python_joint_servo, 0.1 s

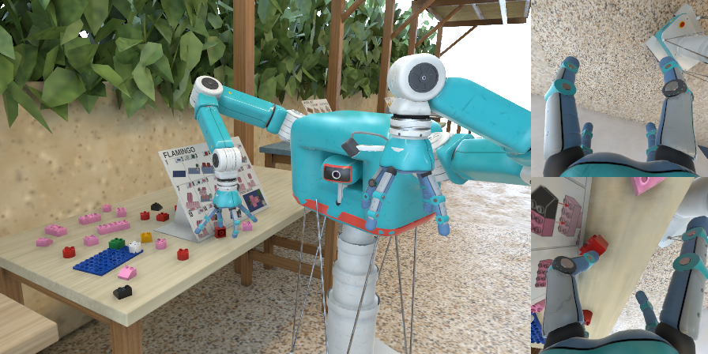R joints 111 54 -116 124 94 -52 -3, 374 -183 43, 0 -1 -100, 5 100 -1, 77, tips 0 -45 123, 96 0 109, 0 45 123, -96 0 109. L joints 65 87 -29 103 -76 115 -53, 403 432 274, 0 0 -100, 0 -100 0, 126, tips 0 73 123, 73 0 123, 0 -73 123, -73 0 123. Torso joints 323. Base. Camera 935 801 482, -56 -79 -24, -82 58 1
right.servo_j([1.942, 0.936, -2.032, 2.158, 1.647, -0.915, -0.048])
right.gripper.move(0.077)
right.move_thumb(0.000, -0.045, 0.123)
right.move_index(0.096, 0.000, 0.109)
right.move_middle(0.000, 0.045, 0.123)
right.move_ring(-0.096, 0.000, 0.109)
left.servo_j([1.139, 1.527, -0.504, 1.800, -1.324, 2.012, -0.932])
left.gripper.move(0.126)
left.move_thumb(0.000, 0.073, 0.123)
left.move_index(0.073, 0.000, 0.123)
left.move_middle(0.000, -0.073, 0.123)
left.move_ring(-0.073, 0.000, 0.123)
torso.move(0.323)
base.move(0.000, 0.000, 0.000)

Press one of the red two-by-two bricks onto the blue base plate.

right.servo_j([1.933, 0.934, -2.037, 2.155, 1.635, -0.908, -0.046])
right.gripper.move(0.076)
left.servo_j([1.142, 1.524, -0.505, 1.799, -1.325, 2.014, -0.932])
